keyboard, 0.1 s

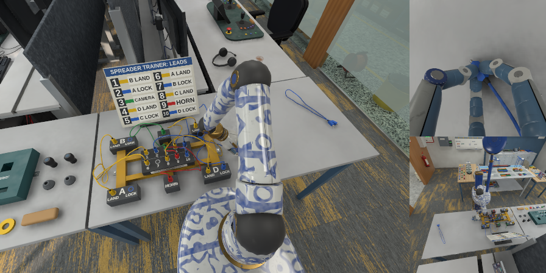R 187 765 475, 70 71 0, -71 70 1, 6, tips 0 -8 144, 12 4 146, -12 3 146. Base. Camera 1584, 0 81 58, 100 0 0

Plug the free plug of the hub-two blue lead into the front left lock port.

> r9 x6 thumb 0 -2 2 index -1 0 0 middle 1 0 0
